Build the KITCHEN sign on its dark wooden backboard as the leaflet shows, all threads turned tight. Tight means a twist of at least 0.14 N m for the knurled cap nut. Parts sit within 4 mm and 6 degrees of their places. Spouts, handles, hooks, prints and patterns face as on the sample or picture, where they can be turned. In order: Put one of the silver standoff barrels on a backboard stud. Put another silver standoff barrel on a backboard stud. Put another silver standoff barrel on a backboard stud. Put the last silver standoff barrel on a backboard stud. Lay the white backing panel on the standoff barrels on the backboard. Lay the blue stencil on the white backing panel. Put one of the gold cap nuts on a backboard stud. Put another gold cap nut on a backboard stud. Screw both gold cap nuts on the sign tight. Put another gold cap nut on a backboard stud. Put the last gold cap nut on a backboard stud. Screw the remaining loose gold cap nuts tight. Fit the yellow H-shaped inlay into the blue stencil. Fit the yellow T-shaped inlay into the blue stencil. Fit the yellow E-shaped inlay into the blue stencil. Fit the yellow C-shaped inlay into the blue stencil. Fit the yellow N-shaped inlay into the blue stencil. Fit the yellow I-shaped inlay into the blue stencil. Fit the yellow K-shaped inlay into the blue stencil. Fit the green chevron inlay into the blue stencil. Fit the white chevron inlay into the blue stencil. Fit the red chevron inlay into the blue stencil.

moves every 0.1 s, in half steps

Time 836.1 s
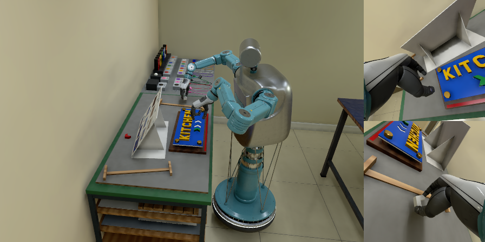C530 R514733738500600501447500415019t515523624i515570625m506544563e592666771 L527691585498600507598501519024t515480624i515426626m506457574e569656516

R528482439500462498500 L492478396504482500500
R528482437498462498500 L492478394504482500500
R528484435498462500500 L494478394502480502500
R526484437500462500500 L494480394502480502500
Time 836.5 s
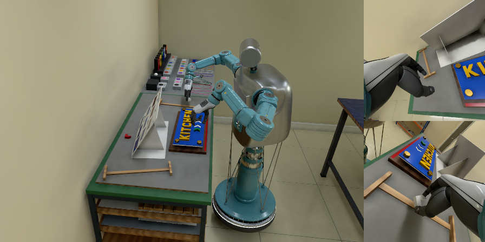C530 R520729725500600500473500404019t515523624i515570625m506544563e589666771 L526686563497600509595500532024t515480624i515426626m506457574e587658506

R524486435500462500500 L494478396502480502500
R524486433500462498500 L494478394502480500500
R522488434500462498500 L494478396502482502500
R518490434500462500500 L494478396502482502500
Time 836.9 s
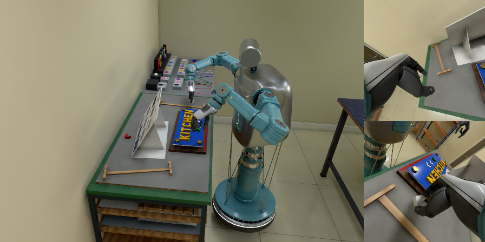C530 R525726711500600501500501400019t515523624i515570625m506544563e582668769 L525682541495599511589500545024t515480624i515426626m506457574e602659502

R516490432498462500500 L494478396502480502500
R516492432498462500500e444504477 L494478394502480502500
R514494432500462498500 L494480396502482502500
R512494431500462500500 L494478396502482504500
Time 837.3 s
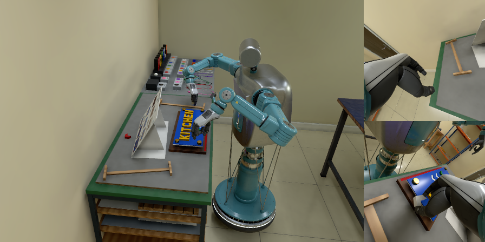C530 R528724697500600500528500404019t515523624i515570625m506544563e571669765 L523677519492599512583500556024t515480624i515426626m506457574e609660501

R509494429500464500500 L494478396502480504500
R507496429500464500500 L494478396502480502500
R503498429500462500500 L494480396502480502500
R501500430498462500500 L494480396502480502500
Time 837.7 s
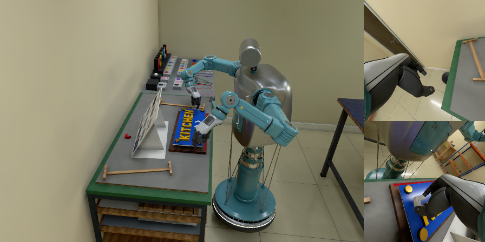C530 R530724682500600501553501415019t515523624i515570625m506544563e557672756 L522672497489598514574499567024t515480624i515425626m506457574e610660501

R503500429498462500500 L494478396500482504500
R503500429500462500500e435504432 L495478400500482504500
R501500430500462500500e439500427 L496480410500484504500
R501500430500464500500t500516496m500501500 L495484422500486502500
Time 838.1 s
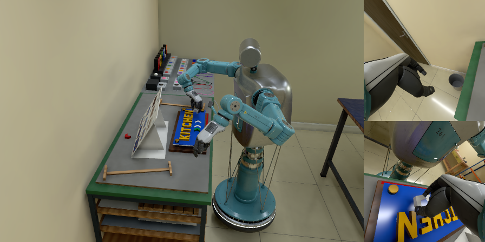C530 R531724667500600500574500433019t515523624i515570625m506544563e544673742 L521668476485598514565499576024t515480624i515425626m506457574e605659502

R501500430500464500500 L497490450500490502500
R501500430500462500500 L498496480
R501500430500462500500 L500498496498498500500
R503500429500462500500
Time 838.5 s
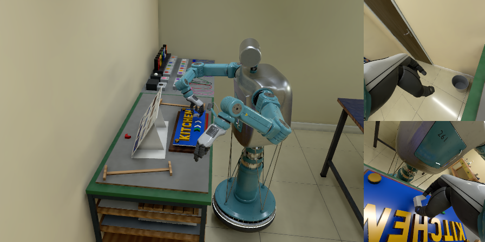C530 R531724652500600500590500456020t514523624i515570625m506545563e534674724 L521667470484598513561500579024t515480624i515425626m506457574e602658502

R502502432500464500500e471496408
R502502432498464502500
R503508442498468502500
R502514456500474500500
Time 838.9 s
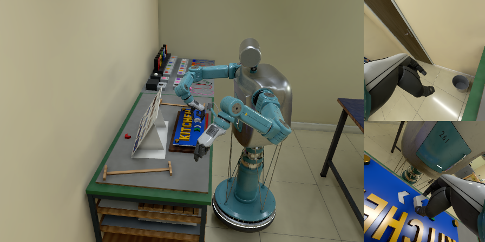C530 R531724638500600500598500480020t514523624i515570625m506545563e529674706 L521667470484598513561500579024t515480624i515425626m506457574e602658502

R502512476500482500500
R501506492
hold
hold
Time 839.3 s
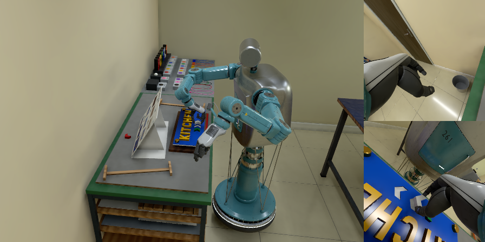C530 R532726635500600500599500488020t514523624i515570625m506545563e529675700 L521667470484598513561500579024t515480624i515425626m506457574e602658502

hold
R500510500
R502520500
R502522500
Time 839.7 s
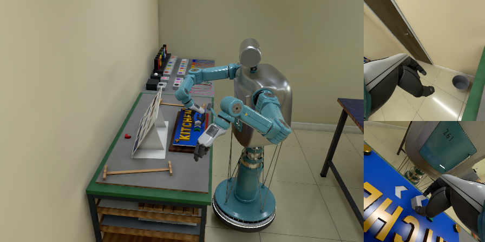C530 R532728635500600500599500488020t514523624i515570625m506545563e529676700 L521667470484598513561500579024t515480624i515425626m506457574e602658502

R500514500
R500510500502500500500
R500506500
R500504500
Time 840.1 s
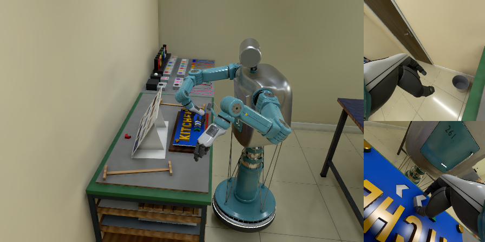C530 R532730635500600500599500488020t514523624i515570625m506545563e529678700 L521667470484598513561500579024t515480624i515425626m506457574e602658502

hold
hold
R498502502
R498502504
R500502504
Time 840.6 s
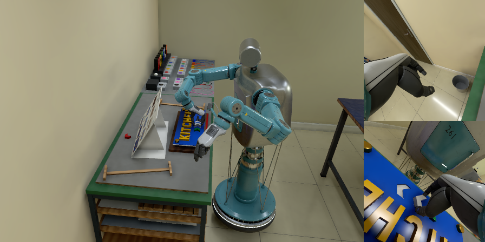C530 R532730635500600500599500488020t514523624i515570625m506545563e529678700 L521667470484598513561500579024t515480624i515425626m506457574e602658502

R502502504
hold
hold
R500500500
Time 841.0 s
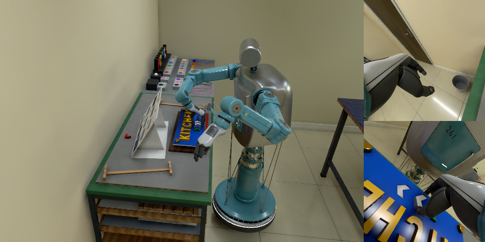C530 R532731636500600500599500488020t514523624i514570625m506545563e530678701 L521667470484598513561500579024t515480624i515425626m506457574e602658502

R500500498t503516497
hold
hold
hold
hold
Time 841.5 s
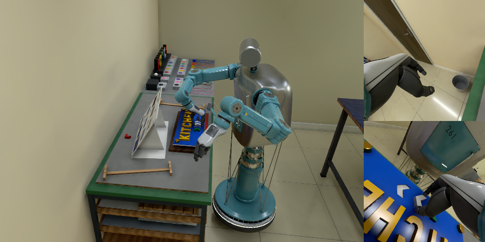C530 R532731636500600501599500488020t515523624i515570625m506545563e530678700 L521667470484598513561500579024t515480624i515425626m506457574e602658502

R500502498
hold
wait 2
Rt500508499i501492499
R500502500500498500500t499500500i500499500
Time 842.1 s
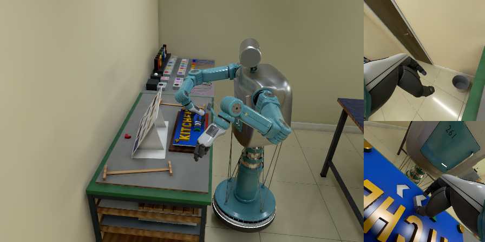C530 R532731635500600501599500488021t515522625i515570625m506545563e529678700 L521667470484598513561500579024t515480624i515425626m506457574e602658502

Rt500499500i500501500
R500502498500502500500t500499500i500502500
R500498500t500498500i500502500
R500494500t500498500i500503500
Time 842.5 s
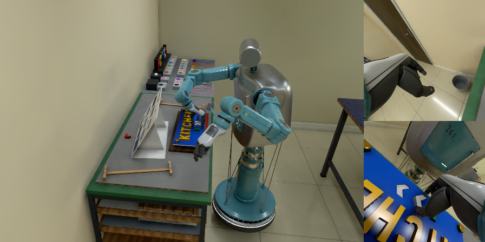C530 R532730635500600500599500488024t515520625i514572625m506545563e530678700 L521667470484598513561500579024t515480624i515425626m506457574e602658502

R500482500t500496500i500504500m500499504
R500474500m500498507e496480502
R500480500t500498500m500498507
Ri501501500m500500506
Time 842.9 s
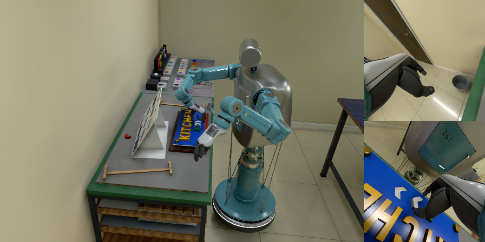C530 R532727635500600500599500488028t515517625i514576625m506543569e529675700 L521667470484598513561500579024t515480624i515425626m506457574e602658502

Rm500500505
hold
hold
R500498500t500507500i500495500
R500496500t500512500i500489500
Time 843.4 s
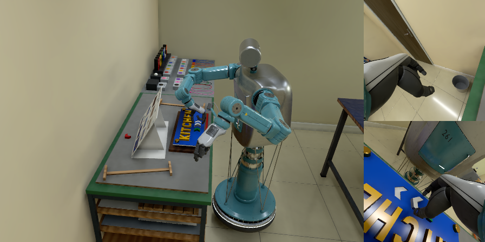C530 R532727635500600500599500488027t515518625i515575625m506543574e529675700 L521667470484598513561500579024t515480624i515425626m506457574e602658502

R500496502t500512500i500488500
R500496502t500512500i500488500
Rt500503499i500497499
Rt501508498i501493498m500500499
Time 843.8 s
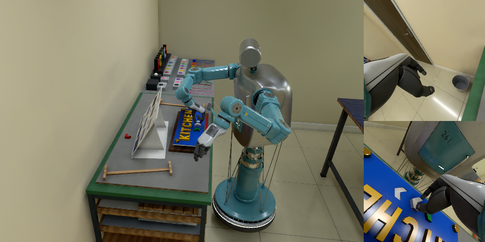C530 R532726635500600500599500488006t515532625i515562625m506543574e529675701 L521667470484598513561500579024t515480624i515425626m506457574e602658502

R500502502t500503500i500497500m500500501
Rt500503499i500496499m500501500
R500504502t500507498i501493498m500500497
R498506500t500499500i500501500m499500500
